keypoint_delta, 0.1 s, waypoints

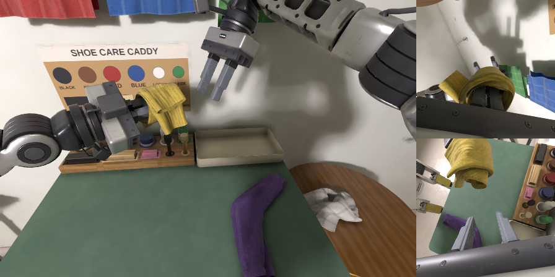R 2 173 412, -41 87 -29, -58 0 81, 40. L -82 171 353, 81 0 58, -49 -54 68, 4. Base. Head -8 36. Camera 1266, 0 59 81, 100 0 0

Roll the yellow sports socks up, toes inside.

R497500497529504471482504536 L500500500498499503503503497 B500500500 E500500
